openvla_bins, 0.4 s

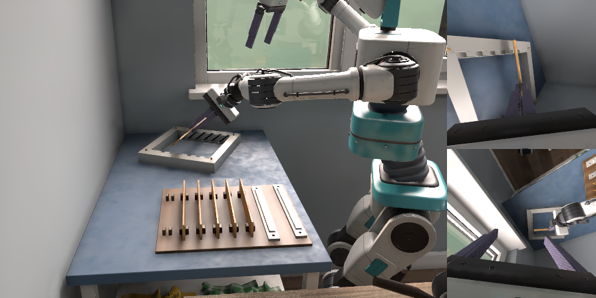R 127 -382 1431, -29 80 52, -54 31 -78, 128. L -106 -76 1440, -70 52 49, -63 -77 -8, 5. Base. Camera 572, 0 -93 -38

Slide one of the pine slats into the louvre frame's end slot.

128 128 128 128 128 128 255 116 133 147 131 128 134 0 128 128 128
